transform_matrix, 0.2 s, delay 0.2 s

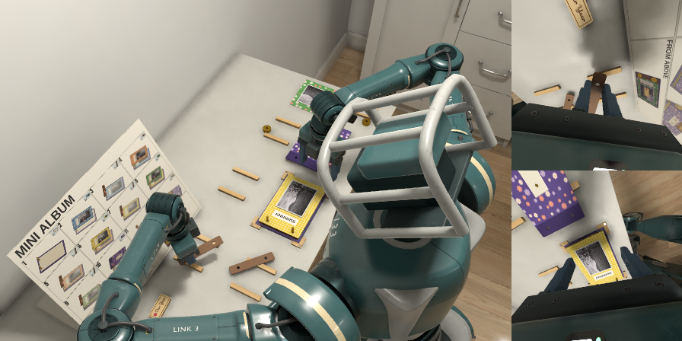R 352 -187 113, 1 1 -100, -100 -8 -1, 84. L 412 199 69, -3 -13 -99, 96 -26 0, 21. Base. Camera -154 524 1149, 46 -44 -77, -70 -71 0
right matrix: 0.083 -0.997 0.006 0.352 -0.997 -0.083 0.009 -0.187 -0.009 -0.006 -1.000 0.113; gripper: 0.084
left matrix: 0.263 0.964 -0.035 0.412 0.956 -0.265 -0.127 0.199 -0.131 0.000 -0.991 0.069; gripper: 0.021
base: 0.000 0.000 0.000

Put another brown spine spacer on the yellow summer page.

right matrix: -0.160 -0.987 -0.004 0.339 -0.987 0.160 -0.001 -0.272 0.001 0.004 -1.000 0.160
left matrix: 0.683 0.729 -0.050 0.386 0.727 -0.685 -0.052 0.112 -0.072 -0.001 -0.997 0.079; gripper: 0.000
